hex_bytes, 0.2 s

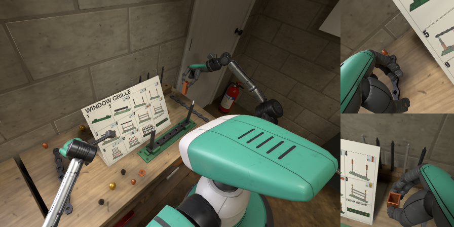R 168 552 771, -37 85 -38, -67 4 74, 16, tips 14 30 124, 24 61 126, 6 62 125, -10 42 56, -22 41 51. L -243 662 361, 0 100 1, 71 1 -71, 40, tips 15 -20 124, 24 -74 126, 6 -74 126, -10 -40 66, -21 -39 60. Base. Camera 815, 11 71 69, 99 -15 0

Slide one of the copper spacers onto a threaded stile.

86661279D8028087E2FC680080080080080080080080080080080080080080080080080080080080080096F800800800800800800800800800800800800800800800800800800
